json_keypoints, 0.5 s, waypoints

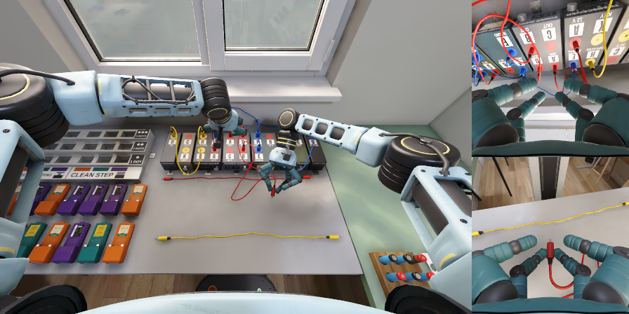R 394 -124 109, -75 23 -62, 26 97 5, 32, tips 19 -24 109, 19 24 109, -19 11 132, -19 -12 132. L 577 26 197, 47 -9 -88, 17 98 -1, 32, tips 19 24 109, 19 -24 109, -19 -16 131, -19 16 131. Base. Head 0 53. Camera 129 -1 636, 60 0 -80, 0 -100 0
{"right": {"points": [483.5, -151.8, 184.2, 387.4, -149.0, 107.9, 400.7, -98.8, 110.8], "thumb": [18.6, -24.1, 109.1], "index": [18.6, 24.1, 109.1], "middle": [-18.6, 11.4, 131.6], "ring": [-18.6, -12.2, 131.8]}, "left": {"points": [520.2, 37.8, 302.0, 581.2, 52.0, 196.5, 572.2, 0.9, 197.1], "thumb": [18.6, 24.0, 109.2], "index": [18.6, -24.1, 109.0], "middle": [-18.6, -15.7, 131.1], "ring": [-18.6, 15.8, 131.1]}, "base": [0.0, 0.0, 0.000], "head": [0.001, 0.925]}

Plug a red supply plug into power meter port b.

{"right": {"points": [534.2, -154.6, 292.3, 499.0, -164.6, 175.1, 496.8, -113.5, 182.8], "thumb": [18.6, -24.2, 109.3], "index": [18.6, 23.8, 109.3], "middle": [-19.6, -0.9, 126.8], "ring": [-20.6, -0.1, 126.8]}, "left": {"points": [520.0, 38.0, 302.0, 581.1, 52.3, 196.5, 572.0, 1.1, 197.1], "index": [18.6, -24.3, 109.1], "middle": [-18.6, -15.5, 130.7], "ring": [-18.6, 16.0, 130.5]}, "base": [0.1, 0.0, 0.000]}
